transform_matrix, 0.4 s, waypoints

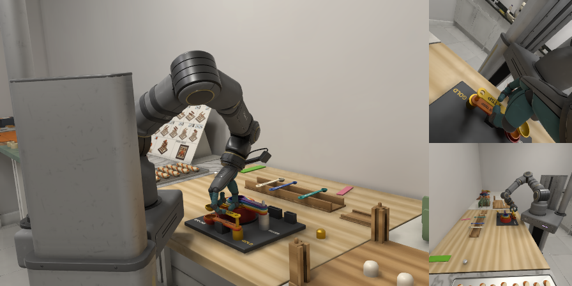R 122 -219 69, -7 -10 -99, -71 71 -3, 5, tips 15 25 91, 16 48 92, 6 38 53. Base. Camera -895 -378 444, 97 17 -19, 16 -99 -6
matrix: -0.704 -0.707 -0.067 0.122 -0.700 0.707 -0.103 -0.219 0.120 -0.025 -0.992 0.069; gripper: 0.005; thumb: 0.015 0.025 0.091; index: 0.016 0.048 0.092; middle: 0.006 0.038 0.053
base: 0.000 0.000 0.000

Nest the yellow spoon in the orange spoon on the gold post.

matrix: -0.702 -0.709 -0.067 0.122 -0.702 0.705 -0.103 -0.219 0.120 -0.026 -0.992 0.061; gripper: 0.000; thumb: 0.015 0.031 0.089; index: 0.016 0.043 0.090
